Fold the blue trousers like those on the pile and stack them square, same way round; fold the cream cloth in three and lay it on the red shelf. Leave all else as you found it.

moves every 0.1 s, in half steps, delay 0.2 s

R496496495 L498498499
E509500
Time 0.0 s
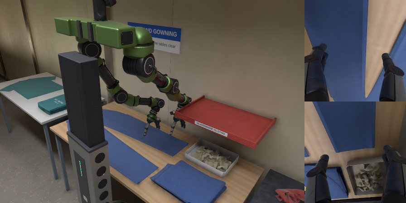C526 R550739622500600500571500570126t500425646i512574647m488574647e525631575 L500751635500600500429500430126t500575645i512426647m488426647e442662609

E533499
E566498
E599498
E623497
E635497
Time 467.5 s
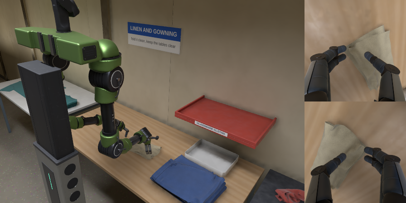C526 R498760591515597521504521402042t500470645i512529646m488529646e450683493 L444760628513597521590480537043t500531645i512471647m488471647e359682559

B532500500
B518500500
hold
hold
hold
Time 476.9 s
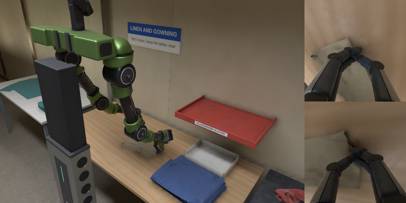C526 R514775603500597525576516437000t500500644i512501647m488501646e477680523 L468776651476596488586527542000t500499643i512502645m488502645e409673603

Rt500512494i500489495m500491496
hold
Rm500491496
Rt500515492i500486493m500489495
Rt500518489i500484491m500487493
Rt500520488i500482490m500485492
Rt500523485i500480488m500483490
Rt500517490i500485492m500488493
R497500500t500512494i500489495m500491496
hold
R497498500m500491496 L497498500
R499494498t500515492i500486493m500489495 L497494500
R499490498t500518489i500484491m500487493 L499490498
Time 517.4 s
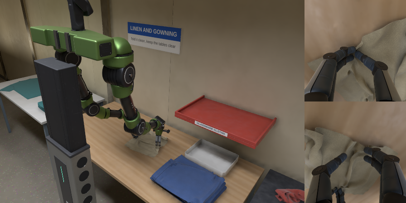C526 R514768620500600499488499401039t500471645i512528647m488528647e475677533 L468776652500600500587500549000t500507645i512493646m488491646e395679593

R496498495
R492496491
R487496482
R482496476502502499500
R478498471
R476498468
R474498467501504502500
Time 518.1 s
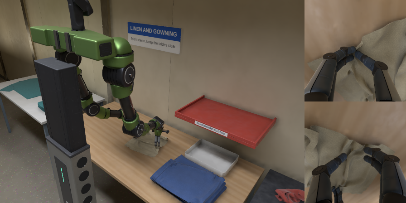C526 R512768616500600500488500401039t500471645i512528647m488528647e472679528 L468776652500600500587500549000t500507645i512493646m488491646e395679593

R476498465
R474498467500504500500
R473500465500504500500
R471504466
R473508468500504500500
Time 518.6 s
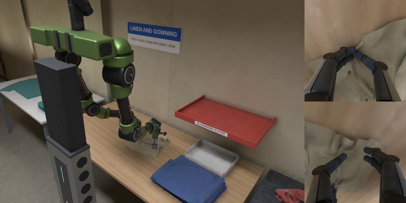C526 R506767610500600500485500401039t500471645i512528647m488528647e467681520 L468776652500600500587500549000t500507645i512493646m488491646e395679593

R474514470500504500500
R477518473500506500500
R481524477
R487526485
R492524491
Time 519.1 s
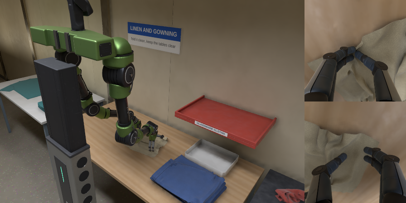C526 R501770604500600500482500402039t500471645i512528647m488528647e464682514 L468776652500600500587500549000t500507645i512493646m488491646e395679593

R495520494
R497512497
hold
hold
hold
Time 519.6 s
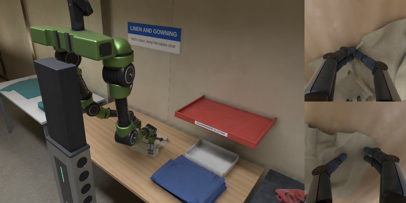C526 R500774602500600500482500402039t500471645i512528647m488528647e464682514 L468776652500600500587500549000t500507645i512493646m488491646e395679593

hold
R499500498
R499502498
R499504498
R500504500
R500504500
hold
R497504497
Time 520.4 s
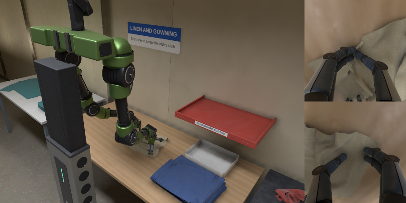C526 R500775602500600500482500402039t500471645i512528647m488528647e464682514 L468776652500600500587500549000t500507645i512493646m488491646e395679593

R495504494
R491504489
R486504486
R482504481
R481504477
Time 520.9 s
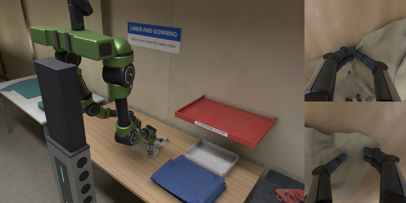C526 R500776602500600500482500402039t500471645i512527646m488527646e464682513 L468776652500600500587500549000t500507645i512493646m488491646e395679593

R481502477
R479504476m500502501
R479504476
R479504476
R479504476i500502501
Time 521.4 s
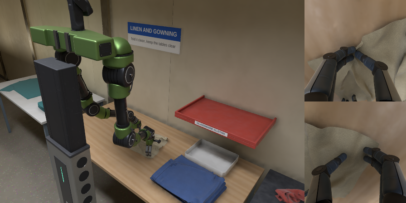C526 R496776598500600501482500402038t500471645i512527646m488526646e462683509 L468776652500600500587500549000t500507645i512493646m488491646e395679593

R479504476m500503501
R481504477
R482504479
R484504482m500504501
R490504485
